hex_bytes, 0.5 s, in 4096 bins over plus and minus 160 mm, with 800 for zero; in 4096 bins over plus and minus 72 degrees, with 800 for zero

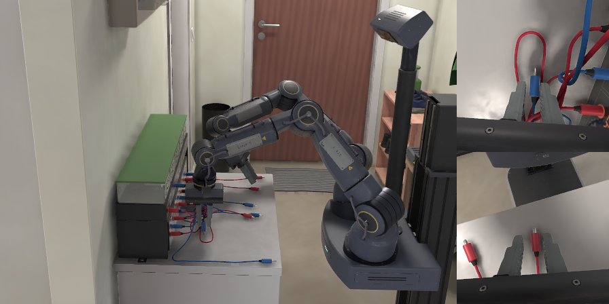R 98 813 1879, 56 82 -14, -25 0 -97, 25. L -61 822 1569, 0 100 4, -100 0 -1, 18. Base. Camera 858, 1 36 93, 100 -1 0

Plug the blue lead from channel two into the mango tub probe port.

800800800800800800C697E0805853800800800D66800800800
